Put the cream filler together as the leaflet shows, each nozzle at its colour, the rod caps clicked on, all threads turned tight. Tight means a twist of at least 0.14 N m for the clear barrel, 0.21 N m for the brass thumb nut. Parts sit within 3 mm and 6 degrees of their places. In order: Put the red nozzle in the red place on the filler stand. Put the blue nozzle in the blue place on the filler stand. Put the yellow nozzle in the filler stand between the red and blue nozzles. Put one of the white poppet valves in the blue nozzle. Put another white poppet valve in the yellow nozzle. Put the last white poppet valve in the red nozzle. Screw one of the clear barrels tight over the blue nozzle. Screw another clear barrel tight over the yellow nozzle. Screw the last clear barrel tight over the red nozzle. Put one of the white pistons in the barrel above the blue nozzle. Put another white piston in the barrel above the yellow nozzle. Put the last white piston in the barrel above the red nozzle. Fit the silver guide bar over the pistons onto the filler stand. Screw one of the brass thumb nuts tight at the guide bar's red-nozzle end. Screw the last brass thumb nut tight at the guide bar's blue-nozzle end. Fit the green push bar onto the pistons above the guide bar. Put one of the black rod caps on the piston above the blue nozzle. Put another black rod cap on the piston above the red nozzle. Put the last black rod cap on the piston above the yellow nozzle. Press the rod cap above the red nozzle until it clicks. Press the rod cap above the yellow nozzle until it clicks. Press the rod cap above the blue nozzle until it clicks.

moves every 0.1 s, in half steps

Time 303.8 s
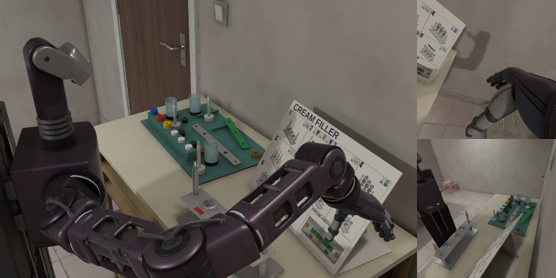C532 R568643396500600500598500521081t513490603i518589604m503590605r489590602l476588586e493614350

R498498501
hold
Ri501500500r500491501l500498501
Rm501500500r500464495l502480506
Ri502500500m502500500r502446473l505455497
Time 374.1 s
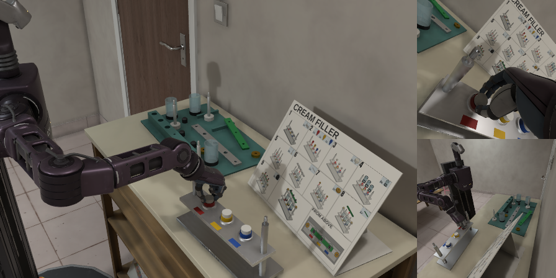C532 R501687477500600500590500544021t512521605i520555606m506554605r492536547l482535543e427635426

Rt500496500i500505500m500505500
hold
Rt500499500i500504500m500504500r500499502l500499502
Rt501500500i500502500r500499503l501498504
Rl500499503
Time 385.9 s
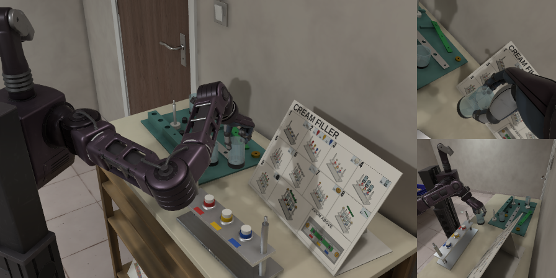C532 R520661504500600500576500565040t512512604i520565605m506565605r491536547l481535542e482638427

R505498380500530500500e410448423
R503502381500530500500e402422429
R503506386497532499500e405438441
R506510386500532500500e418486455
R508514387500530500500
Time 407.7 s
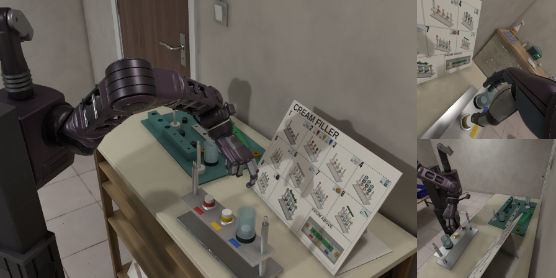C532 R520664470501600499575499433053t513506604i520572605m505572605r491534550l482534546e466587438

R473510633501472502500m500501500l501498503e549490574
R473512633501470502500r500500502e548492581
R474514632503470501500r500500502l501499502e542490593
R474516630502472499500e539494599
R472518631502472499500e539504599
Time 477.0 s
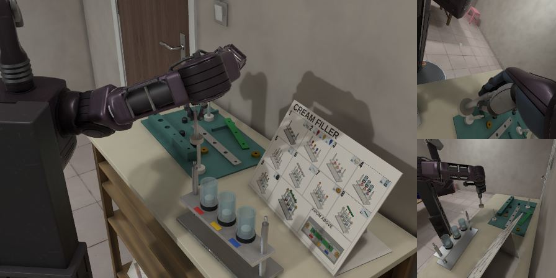C532 R494650517500600499408500540005t513530604i520548606m505546605r492534550l482534545e500591449

B460467487
B454463485
B450460484
B449458483
B450458483
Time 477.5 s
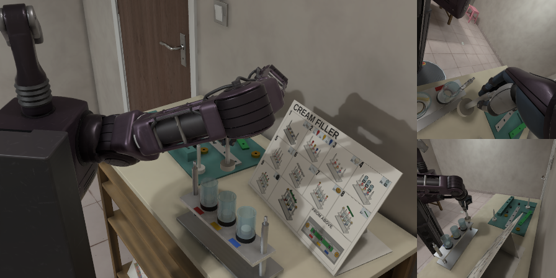C532 R513650487500600500410500544005t513530604i520548606m505546605r492534550l482534545e517591417

B452461484
B455464485
B461468487
B469474489
B478482492
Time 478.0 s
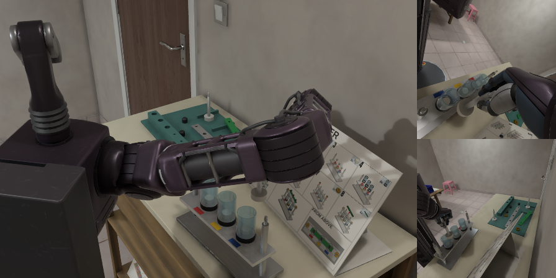C532 R531650455500600500413500549005t513530604i520548606m505546605r492534550l482534545e531591387

B487489495
hold
hold
hold
hold
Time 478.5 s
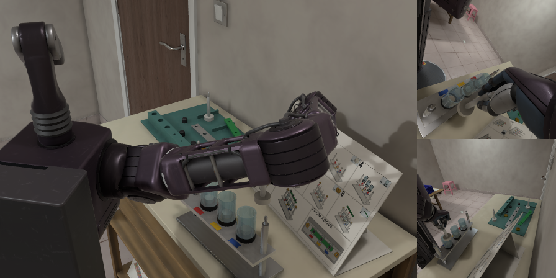C532 R532650452500600500413500550005t513529604i520548606m505546605r492534550l482534545e533591383

hold
hold
hold
hold
R458506487500478500500
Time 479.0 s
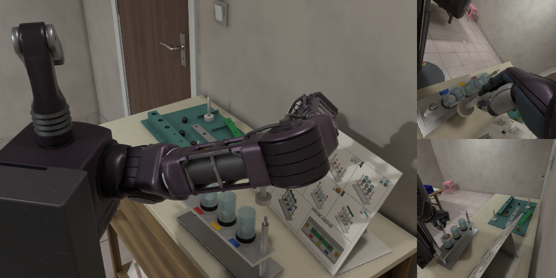C532 R533650452500600500413500549005t513529604i520548606m505546605r492534550l482534545e532591383

R425512474500462500500
R433510477500466500500
R469504491
hold
hold
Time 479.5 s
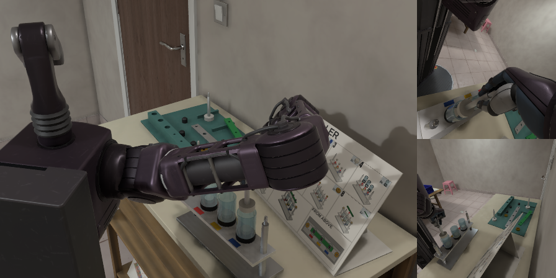C532 R523651448500600500405500532005t513529604i520548606m505546605r492534550l482534545e532591381

hold
R498512501
R498524501
R498528501
R498524501
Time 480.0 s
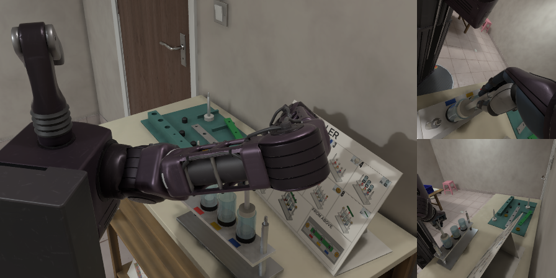C532 R523656448499600500405500532005t513529604i520547606m505546605r492534550l482534545e533592382

R498516501
hold
hold
hold
R498520501
R499540503
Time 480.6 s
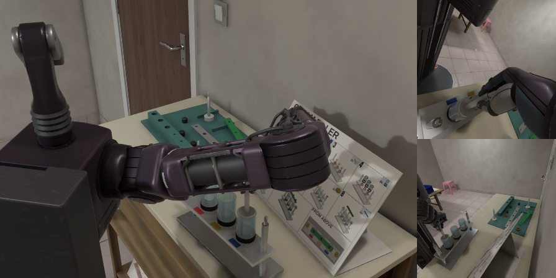C532 R523658448500600500405500532005t513529604i520547606m505546605r492534550l482534545e533593382

R499548503
R501540502
R498526501
R498514501t501505499i499496499
Rt500502500i500499500m500499500
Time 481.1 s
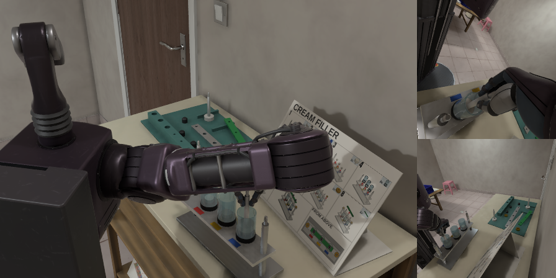C532 R523667448499600500405499532005t513529604i520547606m505546605r492534550l482534545e536595385

Rt500499500i500501500m500501500
Rt500497500i500504500m500504500
Rt500495500i500505500m500506500
Rt500492499i500510499m500511500r500500502l500500501
Rt500495500i500507500m500508501r500499503l500499502
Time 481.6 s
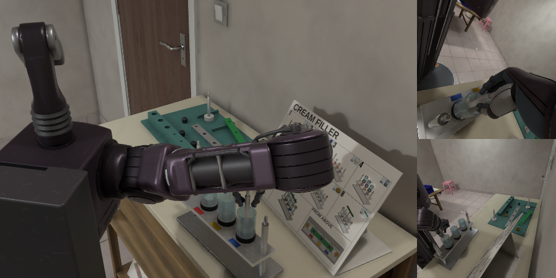C532 R523667448500600500405500532019t513523604i520555605m505554605r492534551l482534546e536595385

Rt500498500i500504500m500504500r500498503l500498503
R496494502r500499502
R498468501r500500502l500500501
R498438501l500500501e485486483
R498420501e482482480
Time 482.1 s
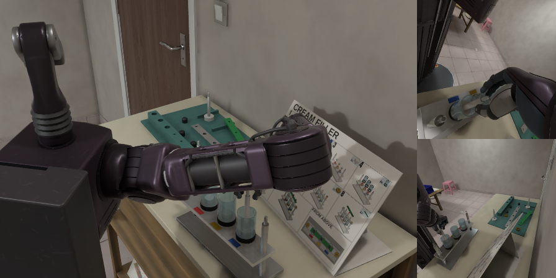C532 R523659448500600500405500532022t513522605i520557606m505556605r492533554l482532549e534594383

R496422502r500500501l500500501e482482486
R498450501e489490492
R498480501l500501501
R499496503500500500500
hold
